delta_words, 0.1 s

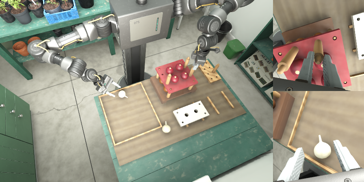R -136 933 510, 65 76 -7, -52 37 -77, 58. L 357 811 614, 0 100 -1, -15 -1 -99, 18. Base. Camera 1068, 0 88 48, 100 0 0

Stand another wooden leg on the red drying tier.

R right 0 L right 0 open 7
